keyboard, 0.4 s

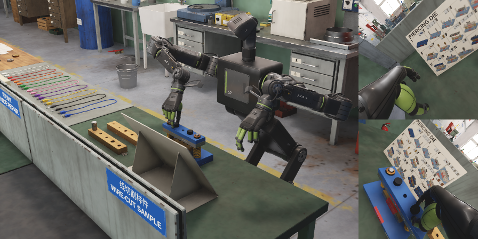R -39 797 1753, 0 100 1, -43 1 -90, 20, tips 14 22 124, 15 69 125, 6 44 66, -10 41 58, -22 41 51. L 238 730 1406, 0 100 0, 77 0 63, 68, tips 15 -5 124, 24 -88 126, 6 -89 125, -10 -40 66, -21 -39 59. Base. Camera 939, -1 41 91, 100 3 0

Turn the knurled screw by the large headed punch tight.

R> d1 r1 q32 thumb 1 0 0 middle 0 -1 5 ring 0 0 3 little 1 -1 5 L> x1
